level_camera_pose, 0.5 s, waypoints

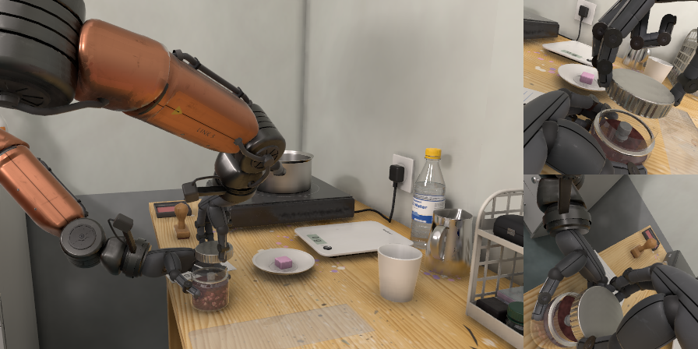R -72 266 675, 1 100 1, -48 -1 88, 52, tips 13 8 104, 20 72 105, 4 72 105, -8 36 47. L -80 329 673, 74 38 -56, -61 1 -79, 54, tips 14 -6 104, 19 -71 106, 5 -73 105, -10 -72 102. Camera 362, 0 21 98, 100 -1 0
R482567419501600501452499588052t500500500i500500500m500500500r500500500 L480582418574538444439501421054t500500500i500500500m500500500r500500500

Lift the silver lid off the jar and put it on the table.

R498566426500600501486499599037t503536491i498479497m501483496r500499501 L480583418573538444439500421039t498464492i499520498m500512498r500506500
